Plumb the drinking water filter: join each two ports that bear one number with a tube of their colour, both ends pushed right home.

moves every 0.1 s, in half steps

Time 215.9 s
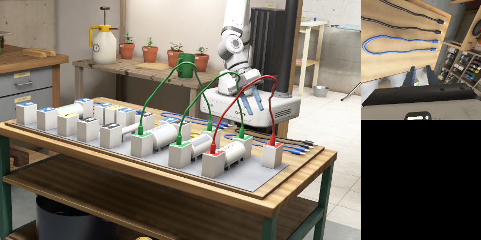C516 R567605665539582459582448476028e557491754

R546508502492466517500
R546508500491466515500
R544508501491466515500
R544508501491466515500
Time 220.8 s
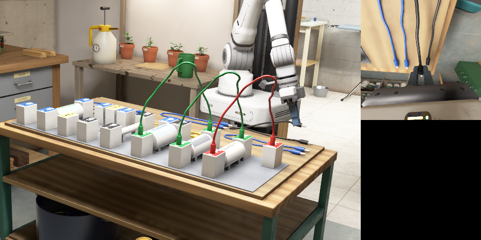C516 R604617673527595482541506591013e575494751

R425462567506478530500
R417466563507480533500
R412470558505482536500
R408474551503484536500
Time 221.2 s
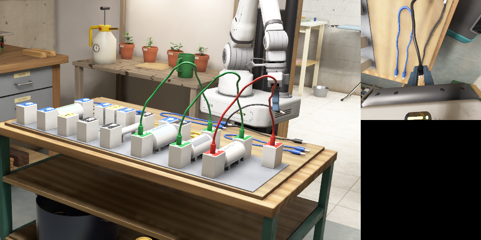C516 R585607688505599488522511597013e571487764

R401476540503486536500
R398478531506488538500
R397480519506490540500
R396484507504492540500
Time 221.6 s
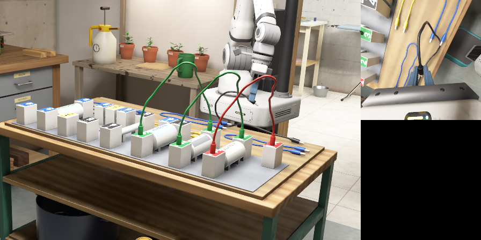C516 R564603695480597490510512599013e568484771

R398486496504492540500
R399488485504492540500
R402490474504492538500
R406492467504492538500
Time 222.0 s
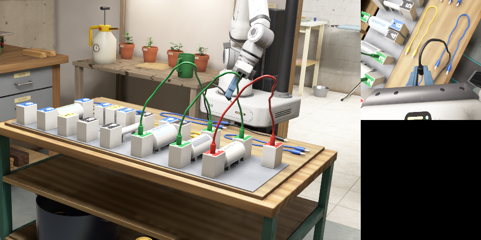C516 R543600692455588490500511599013e566486767

R410492457504492540500
R415494450504490540500
R421496442502488539500
R424500439499488537500
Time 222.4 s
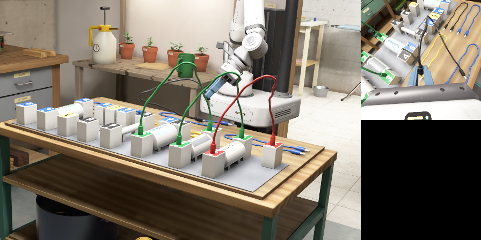C516 R525598682433573488490508599013e565490756

R429502434499486537500
R434506430501484537500
R440512429501484535500
R447518431500484533500
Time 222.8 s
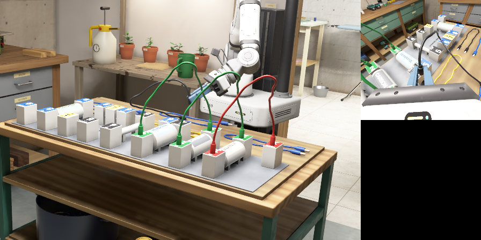C516 R511599667418554480478503598013e562499742

R463528446499484527500
R478534462501488518500
R489528480501494510500
R496516493
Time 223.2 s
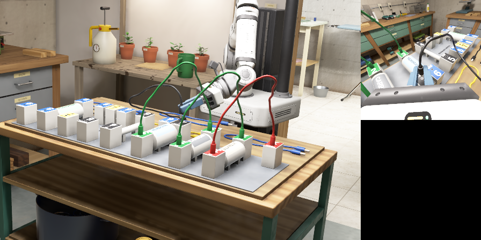C516 R505605658413541473470500595013e560507732

R500508500
hold
R500500500
hold
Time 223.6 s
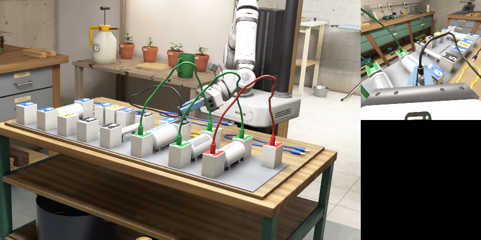C516 R505606658413541473470500595013e560508731

R500500500
R500506500
R499512502
R499516502
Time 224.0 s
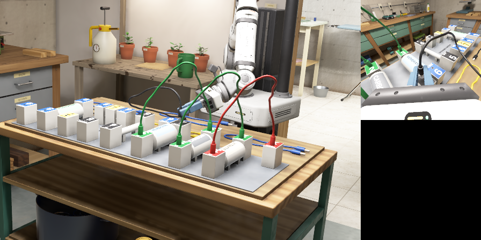C516 R505607659413541473470500595013e560508731

R500518500
R500522500
R500522500
R501526502501498498500
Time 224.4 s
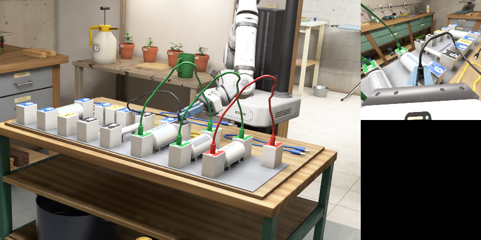C516 R505611659413540472470500595013e560510728

R500534500502498493500
R502534499504500491500
R502542499505500488500
R502542499
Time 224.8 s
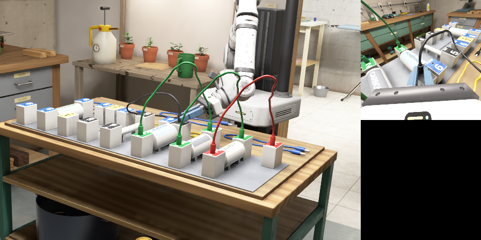C516 R505613659413541472470501595014e560512727

R498534499
R496514499503500495500
R496498499502500499500
R496494499
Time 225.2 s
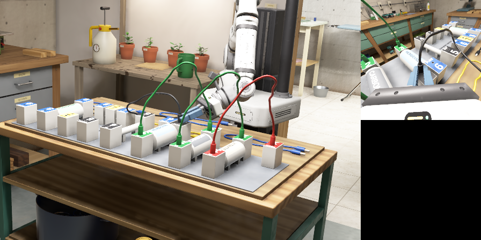C516 R505613659413542473470500595013e560512727

hold
R496494499501500502500
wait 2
R496496499
R496498499499500502510
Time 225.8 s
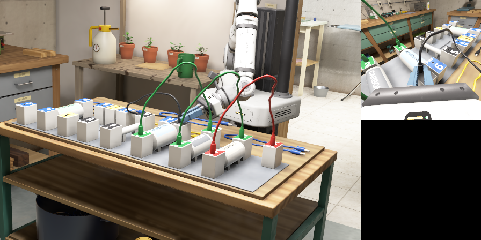C516 R505613659414542473470500595013e560511728

R496500499499500502509
hold
hold
R500496500
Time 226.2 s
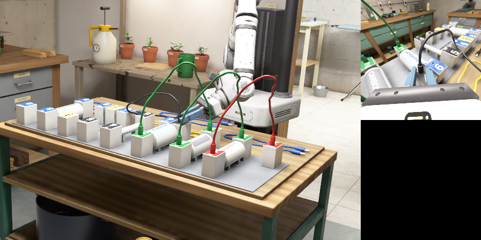C516 R505613659413541473470500595022e560512727

R500486500
R498474499
R498468501
R498470501
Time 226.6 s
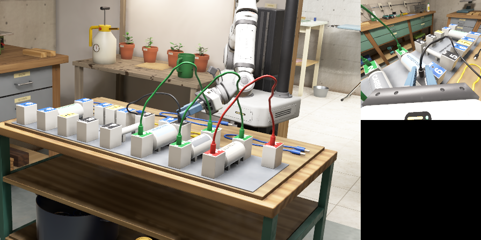C516 R504608658413541472470500595022e560509730

R498482501
R500494500
hold
R500500500500500500478
hold
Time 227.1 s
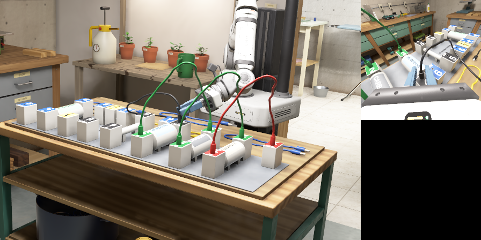C516 R504606658413541473470500595021e560508731

hold
hold
hold
hold
R500504500
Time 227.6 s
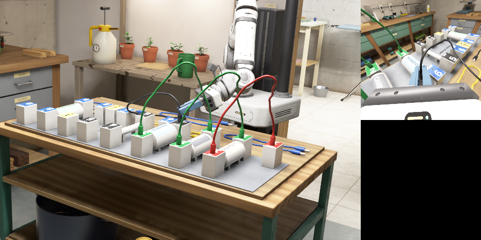C516 R504606658413541472470500595007e560508731

R500514500501500498500
R500528500502500493500
R502538499504500491500
R502548499505500488500
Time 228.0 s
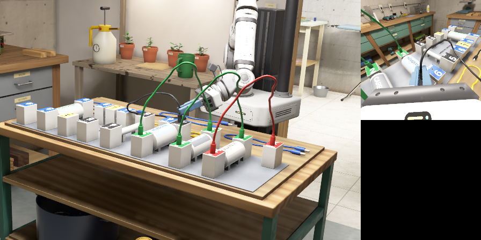C516 R504606658413541472470501595007e560508730

R502550499
R500540500
R498522499504500493500
R498506499503500497500
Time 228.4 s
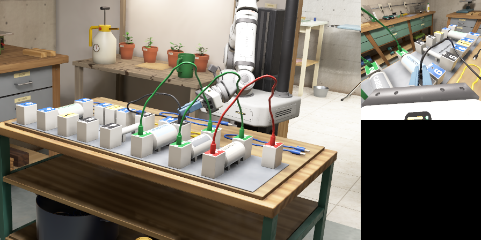C516 R504607659413541473470500595007e560509730

R498502499502500499500
hold
hold
hold
